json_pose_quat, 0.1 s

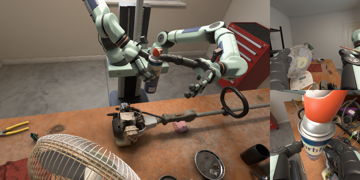R 577 -69 338, 39 68 -62, 87 -50 0, 58, tips 0 -42 176, 15 39 178, -15 40 178. L 740 -56 466, 13 -98 13, -99 -13 0, 152, tips 0 90 177, 15 -91 178, -15 -91 178. Camera 1077 -296 756, -67 20 -71, 21 97 8
{"right": {"position": [0.577, -0.069, 0.338], "rotation": [0.218, -0.779, -0.450, -0.379], "gripper": 0.058, "thumb": [0.000, -0.042, 0.176], "index": [0.015, 0.039, 0.178], "middle": [-0.015, 0.040, 0.178]}, "left": {"position": [0.740, -0.056, 0.466], "rotation": [0.495, 0.495, -0.438, 0.564], "gripper": 0.152, "thumb": [0.000, 0.090, 0.177], "index": [0.015, -0.091, 0.178], "middle": [-0.015, -0.091, 0.178]}}

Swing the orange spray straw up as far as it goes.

{"right": {"position": [0.579, -0.095, 0.340], "rotation": [0.215, -0.782, -0.443, -0.381], "gripper": 0.044, "thumb": [0.000, -0.019, 0.171], "index": [0.015, 0.020, 0.174], "middle": [-0.015, 0.020, 0.174]}, "left": {"position": [0.753, -0.016, 0.457], "rotation": [0.496, 0.497, -0.437, 0.562], "thumb": [0.000, 0.091, 0.177]}}
